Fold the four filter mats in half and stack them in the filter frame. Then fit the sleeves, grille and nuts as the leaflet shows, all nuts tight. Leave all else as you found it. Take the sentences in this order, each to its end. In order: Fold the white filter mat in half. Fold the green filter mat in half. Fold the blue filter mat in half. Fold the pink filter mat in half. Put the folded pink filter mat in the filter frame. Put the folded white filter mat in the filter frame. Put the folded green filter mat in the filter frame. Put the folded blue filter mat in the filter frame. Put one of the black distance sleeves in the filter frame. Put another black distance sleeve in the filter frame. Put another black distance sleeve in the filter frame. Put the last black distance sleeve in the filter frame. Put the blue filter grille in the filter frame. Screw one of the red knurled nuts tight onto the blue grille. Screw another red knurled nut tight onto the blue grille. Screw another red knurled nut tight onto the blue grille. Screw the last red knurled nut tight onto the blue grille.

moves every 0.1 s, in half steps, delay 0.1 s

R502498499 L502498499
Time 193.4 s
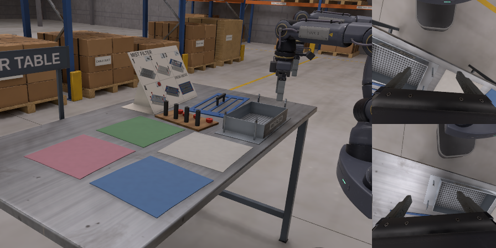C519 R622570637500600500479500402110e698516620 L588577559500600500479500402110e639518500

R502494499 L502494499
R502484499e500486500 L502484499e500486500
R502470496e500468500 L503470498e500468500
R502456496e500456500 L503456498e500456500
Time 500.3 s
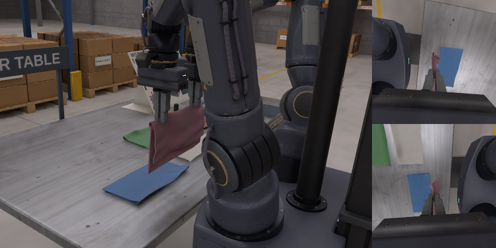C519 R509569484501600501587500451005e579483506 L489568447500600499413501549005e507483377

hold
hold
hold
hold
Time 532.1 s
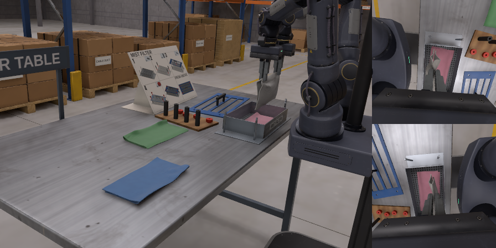C519 R600569621500600501585500448005e670483641 L577568585500600500415501553005e594482513

hold
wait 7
R506502498 L506502498
R509506495 L509508495
R513510494 L512510496
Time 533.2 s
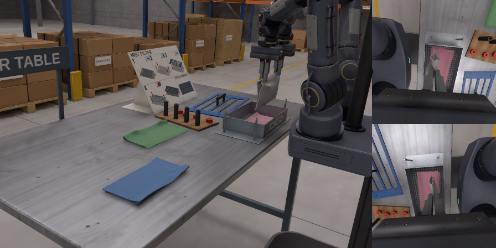C519 R600569621500600501585500448005e670483641 L578569585500600500415501553005e594482514

R513512494500502500500 L512510496
R513512494 L512512496500502500500
R513512494 L512512496
R513512494 L512514496
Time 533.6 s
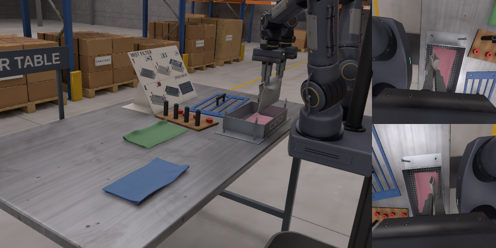C519 R603572620500600501585500447005e671482640 L580571584500600500415500553005e594482513

R512514496 L512514496
R512514496500502500500 L511516494
R512516496 L511518494501502502500
R509518495 L509518495
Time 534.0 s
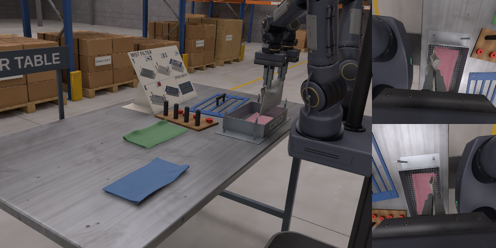C519 R605575619500600501584500446005e672482640 L582575583500600500415500553005e594482514

R509518495 L509518495
R506520498497500500500 L506520498
R504522499 L504522499499500498500
R503522498 L503522498
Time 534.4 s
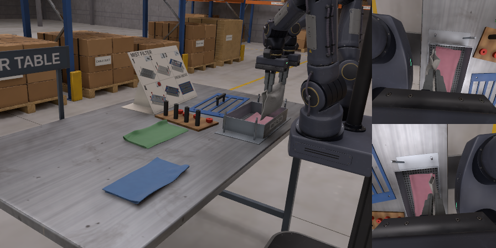C519 R606579618500600500584500446005e671482640 L583579583500600500416500554005e594482515

R503522498 L503522498499500498500
R503524498499500498500 L503524498500500497500
R503526498498500497500 L503526498499500496500
R503528498496500495500 L503528498496500495500
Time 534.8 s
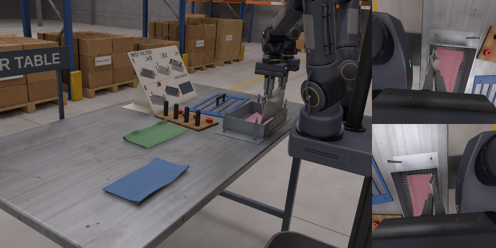C519 R606584618501600499584499446005e668483641 L584584582501600499416502554005e592482518

R504528499498500494490 L502528499496500495500
R504528499498500494500 L502528499496500495500
R502526499496500495500 L502526499496500495500
R500526500495500494500 L502526499495500494500
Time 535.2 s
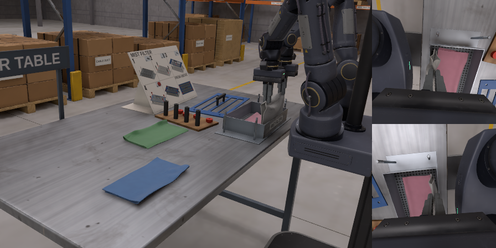C519 R607590618505600497584494446005e662483642 L584590582505600497416506554005e588483523

R498526501494500492500 L500526500497500492500
R492522503497500492500 L492520506497500492500
R486516508497500492500 L485516510497500492500
R481514512496500495500 L481514512495500494500
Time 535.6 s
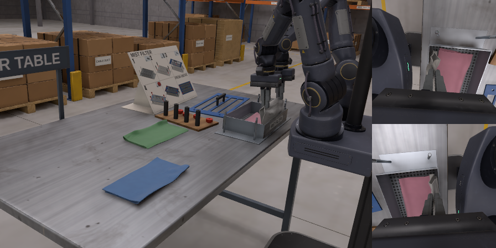C519 R605595619510599494584488447004e655485644 L582595583510599494416512553005e584484529

R480512513496500495500 L481512512496500495500
R481512512496500495500 L481510512496500495500
R483512511497500492500 L481512512496500495500
R483514511497500492500 L483514511496500495500
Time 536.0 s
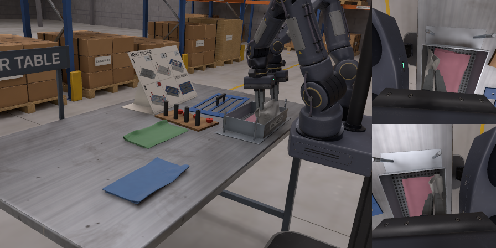C519 R601598622514599491583483447004e648487646 L578598586514599491417517553005e579486534

R483514511496500495500 L485516510498500494500
R485516510496500495500 L485516510498500494500
R486516508 L485516510498500497500
R486518508498500497500 L485516510498500497500
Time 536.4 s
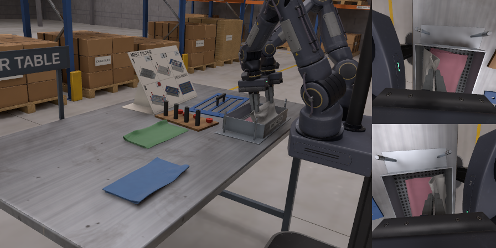C519 R597602624518598488582478447004e642491648 L574602588518598489418521553005e574489539

R487516510498500497500 L486516508498500497500
R487516510496500495500 L488516507496500495500
R486516508498500494500 L487516510496500495500
R486516508498500494500 L487516510498500494500
